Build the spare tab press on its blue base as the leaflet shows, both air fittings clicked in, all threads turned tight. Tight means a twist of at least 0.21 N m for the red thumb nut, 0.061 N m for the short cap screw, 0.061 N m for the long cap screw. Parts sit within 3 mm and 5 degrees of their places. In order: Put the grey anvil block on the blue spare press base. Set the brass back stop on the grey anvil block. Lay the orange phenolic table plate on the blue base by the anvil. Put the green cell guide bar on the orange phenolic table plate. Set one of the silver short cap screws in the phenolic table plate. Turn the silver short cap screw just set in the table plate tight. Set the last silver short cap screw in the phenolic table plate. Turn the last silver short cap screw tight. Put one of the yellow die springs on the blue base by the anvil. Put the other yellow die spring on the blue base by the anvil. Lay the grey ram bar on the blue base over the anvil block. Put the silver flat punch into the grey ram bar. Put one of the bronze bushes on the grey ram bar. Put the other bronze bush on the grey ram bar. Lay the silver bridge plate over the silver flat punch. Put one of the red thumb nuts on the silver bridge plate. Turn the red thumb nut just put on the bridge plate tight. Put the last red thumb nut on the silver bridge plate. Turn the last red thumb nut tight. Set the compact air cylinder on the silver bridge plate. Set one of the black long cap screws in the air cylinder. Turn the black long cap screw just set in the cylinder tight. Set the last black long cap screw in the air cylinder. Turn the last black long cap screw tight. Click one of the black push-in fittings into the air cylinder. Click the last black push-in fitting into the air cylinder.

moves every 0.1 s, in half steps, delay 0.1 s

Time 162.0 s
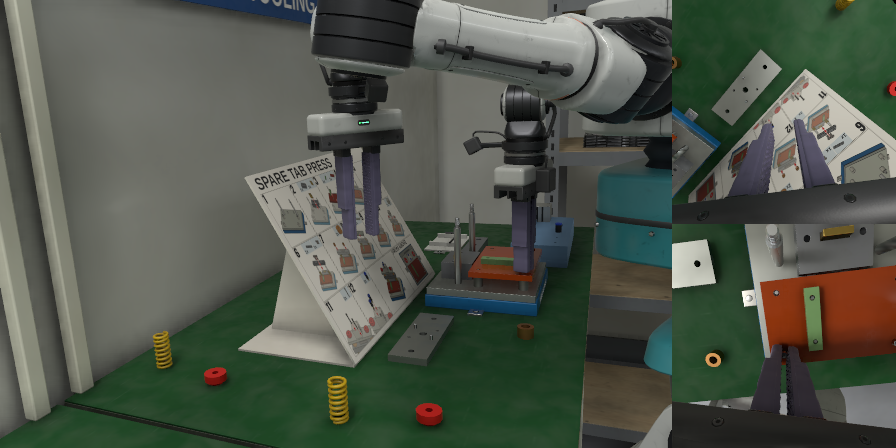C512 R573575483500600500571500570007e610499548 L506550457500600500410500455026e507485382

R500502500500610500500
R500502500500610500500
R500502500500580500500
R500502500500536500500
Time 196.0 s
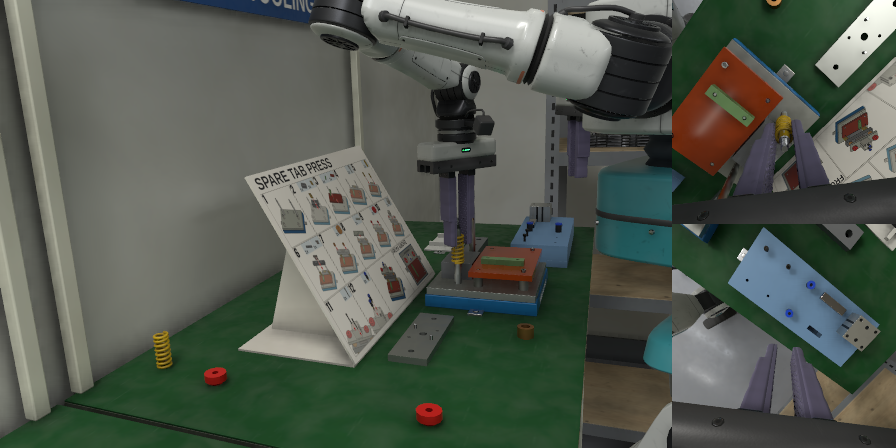C512 R627550562500600501492499600018e701492564 L549567495499600500410499456020e505474439

L500540500
L500522500
L500508500500500500500
hold
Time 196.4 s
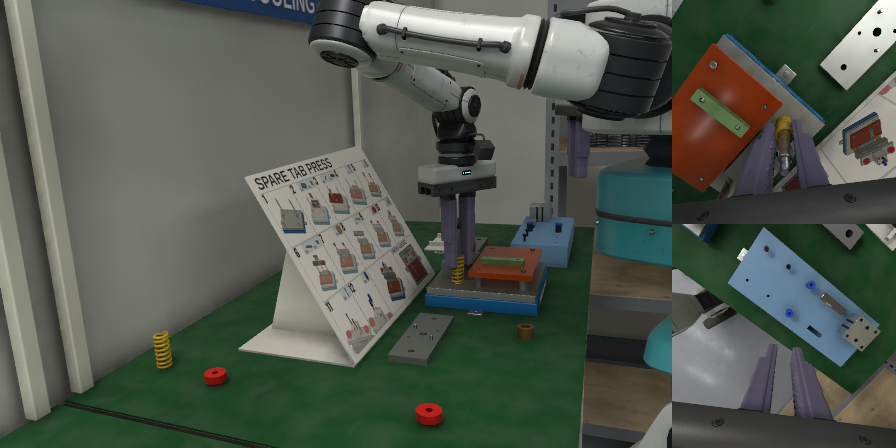C512 R627550562500600501492499600018e701492564 L549575495499600500410500456020e505479441

hold
L500500500
hold
hold
hold
L500500500500500500513
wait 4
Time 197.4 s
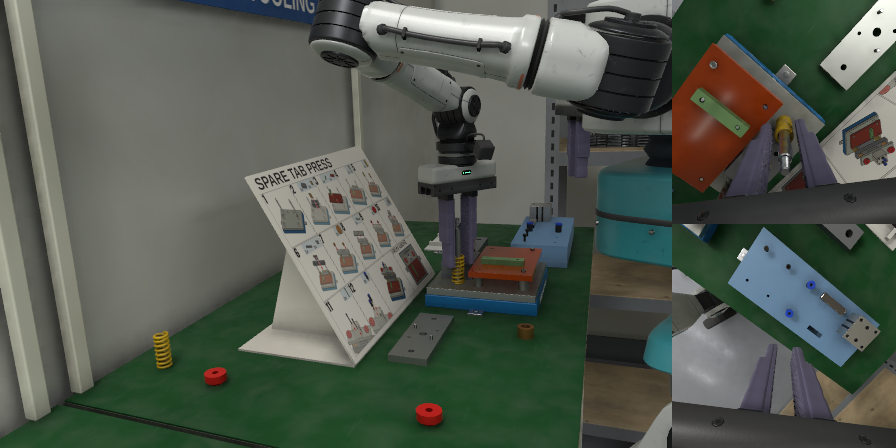C512 R627550562500600501492499600018e701492564 L549575495499600500410500456033e505479441

hold
L500494500
L500476500
L500462500
L500456500
